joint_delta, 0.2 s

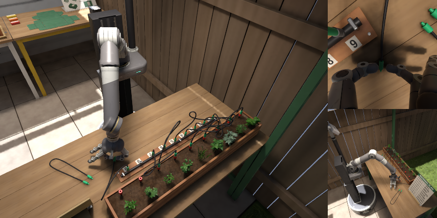R joints 24 49 -2 94 -17 39 91, 595 -280 842, 1 -11 -99, -50 -86 9, 18, tips 0 -22 158, 30 122 160, 0 19 160, -30 125 157. Torso joints 800. Base. Camera 1258 -405 1873, -59 39 -70, 52 85 4

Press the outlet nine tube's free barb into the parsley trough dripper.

R499511499500504487504495t500503500i500503497m500497500r500499499 B500500500
